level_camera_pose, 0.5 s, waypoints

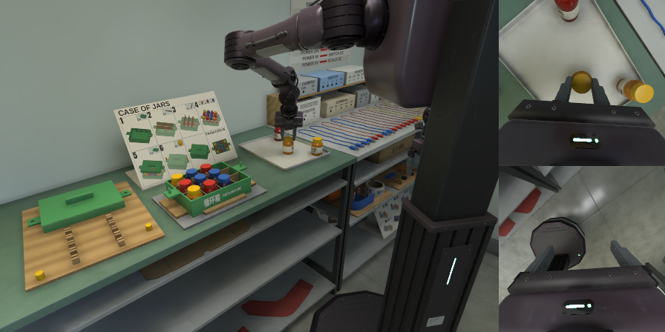R 636 544 1051, 0 100 0, 99 0 15, 110. L 148 472 1251, 3 94 34, 99 0 -10, 37. Base. Camera 1349, -2 43 90, 100 4 0
R659636513500600500599500515110 L537618563503594534599500490037 B500500500

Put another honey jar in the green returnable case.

L533611560503594534599500490000
